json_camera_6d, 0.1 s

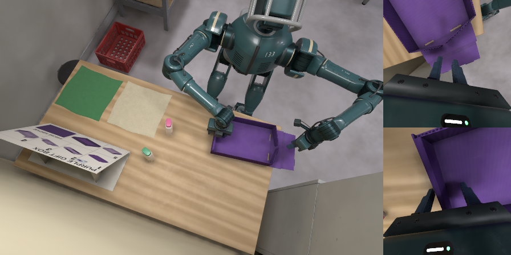R 124 30 1107, -5 34 94, 97 23 -3, 64. L 455 77 1024, -24 32 92, 77 -52 38, 24. Base. Camera 1883, 5 -35 -94
{"right": {"position": [0.124, 0.030, 1.107], "rotation": [0.226, -0.911, 0.345, 0.973, 0.228, -0.034], "gripper": 0.064}, "left": {"position": [0.455, 0.077, 1.024], "rotation": [-0.593, -0.796, 0.122, 0.769, -0.516, 0.376], "gripper": 0.024}, "base": [0.000, 0.000, 0.000]}

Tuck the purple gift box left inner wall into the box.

{"right": {"position": [0.125, 0.030, 1.107], "rotation": [0.226, -0.911, 0.346, 0.973, 0.229, -0.032], "gripper": 0.067}, "left": {"position": [0.469, 0.082, 1.027], "rotation": [-0.464, -0.874, 0.146, 0.833, -0.374, 0.407], "gripper": 0.022}, "base": [0.000, 0.000, 0.000]}
